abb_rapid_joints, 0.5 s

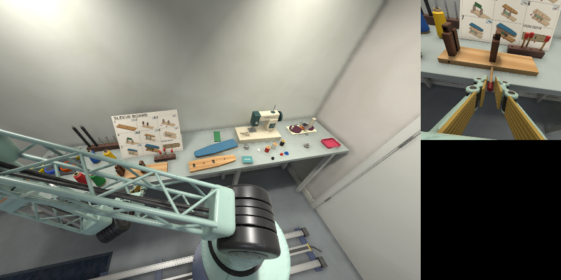R joints -32 66 138 60 -64 -155, 629 65 28, 61 -54 -58, -66 -75 0, 20. Torso joints 218. Base. Camera 30 146 850, 44 -56 -70, -79 -61 0
MoveAbsJ [-32.2,65.7,138.0,60.2,-64.2,-154.6], vmax, fine, tool0;
g_MoveTo 19.9;
Set_torso [217.9];
Set_base [0.0,0.0,0.0];

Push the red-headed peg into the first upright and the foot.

MoveAbsJ [-31.7,63.5,139.1,59.6,-63.3,-154.2], vmax, fine, tool0;
g_MoveTo 94.9;
